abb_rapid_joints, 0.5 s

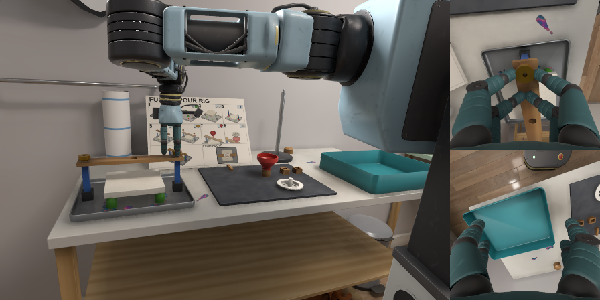R joints 109 54 -93 108 -76 98 145, 441 -207 289, 0 0 -100, 0 100 0, 112, tips 19 -66 131, 19 66 131, -19 66 131, -19 -66 131. L joints 90 103 -98 107 -93 82 -164, 339 517 133, 0 0 -100, -98 -20 0, 21, tips 19 19 131, 19 -19 131, -19 -6 127, -19 8 128. Torso joints 713. Base. Camera -390 389 338, 96 -4 -26, -3 -100 6
T_ROB_R: MoveAbsJ [108.5,53.6,-92.6,108.2,-75.6,98.3,145.4], vmax, fine, tool0;
T_ROB_R: g_MoveTo 111.7;
T_ROB_R: Set_thumb [18.6,-65.9,131.2];
T_ROB_R: Set_index [18.6,65.7,131.2];
T_ROB_R: Set_middle [-18.6,65.7,131.2];
T_ROB_R: Set_ring [-18.6,-65.7,131.2];
T_ROB_L: MoveAbsJ [90.0,103.3,-98.2,107.3,-92.6,82.0,-164.2], vmax, fine, tool0;
T_ROB_L: g_MoveTo 21.2;
T_ROB_L: Set_thumb [19.1,18.5,130.8];
T_ROB_L: Set_index [18.6,-18.9,131.3];
T_ROB_L: Set_middle [-18.6,-6.1,127.3];
T_ROB_L: Set_ring [-18.6,7.6,127.8];
Set_torso [713.5];
Set_base [0.0,0.0,0.0];

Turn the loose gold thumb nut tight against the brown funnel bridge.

T_ROB_L: MoveAbsJ [89.2,104.3,-97.4,108.6,-92.5,82.2,-147.1], vmax, fine, tool0;
T_ROB_L: g_MoveTo 31.4;
T_ROB_L: Set_thumb [19.1,24.8,130.7];
T_ROB_L: Set_index [18.6,-24.8,131.2];
T_ROB_L: Set_middle [-18.6,-14.4,128.1];
T_ROB_L: Set_ring [-18.6,15.4,128.6];
